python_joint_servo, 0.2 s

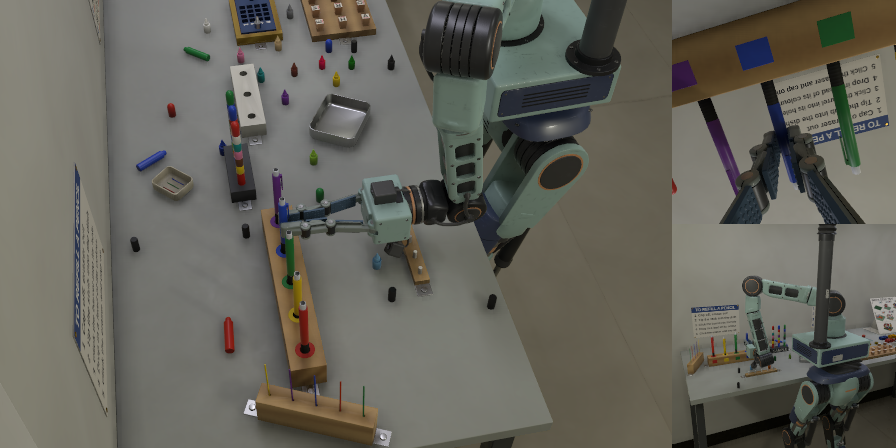R joints -56 74 4 120 -119 101 11, 454 254 894, 100 -4 1, 4 100 1, 12. Torso joints 399. Base. Camera 600 1131 1921, -16 -63 -76, -97 24 0
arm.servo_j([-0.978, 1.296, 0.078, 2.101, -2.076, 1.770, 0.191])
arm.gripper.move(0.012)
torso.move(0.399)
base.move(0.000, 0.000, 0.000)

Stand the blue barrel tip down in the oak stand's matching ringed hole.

arm.servo_j([-0.999, 1.291, 0.059, 2.104, -2.063, 1.747, 0.201])
arm.gripper.move(0.024)
